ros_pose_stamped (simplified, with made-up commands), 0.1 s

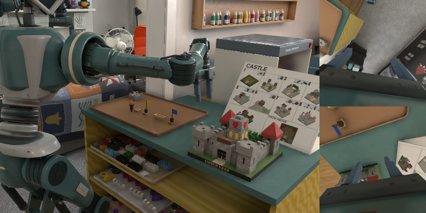R 385 -544 937, -6 -15 -99, 91 -41 1, 63. L 478 233 1103, 0 0 -100, 0 100 0, 110. Base. Camera -820 -830 1322, 88 35 -33, 38 -93 2
right_pose: {position: {x: 0.3854, y: -0.5445, z: 0.9375}, orientation: {x: 0.836, y: 0.542, z: -0.069, w: 0.048}}
right_gripper: {position: 0.0626}
left_pose: {position: {x: 0.4779, y: 0.2325, z: 1.1030}, orientation: {x: 0.000, y: 1.000, z: 0.000, w: 0.000}}
left_gripper: {position: 0.1100}
base: {forward: 0.0000, left: 0.0000, turn_left: 0.000}

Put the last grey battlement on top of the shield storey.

right_pose: {position: {x: 0.4106, y: -0.4948, z: 0.9302}, orientation: {x: 0.839, y: 0.539, z: -0.063, w: 0.040}}
left_pose: {position: {x: 0.4778, y: 0.2329, z: 1.1023}, orientation: {x: 0.000, y: 1.000, z: 0.000, w: 0.000}}
base: {forward: -0.0002, left: 0.0000, turn_left: 0.000}
